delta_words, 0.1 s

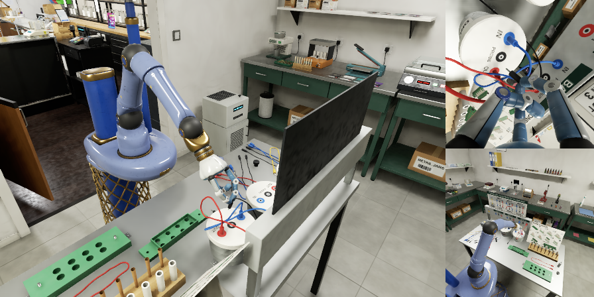R 30 581 660, 49 75 -44, 55 -66 -51, 14, tips 0 28 100, 7 5 143, -7 5 143. Base. Camera 794, 1 51 86, 100 -2 0

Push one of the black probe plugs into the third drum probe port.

R right 3 down 25 near 6 tipright 1 close 1t500500500i486498492m514498492
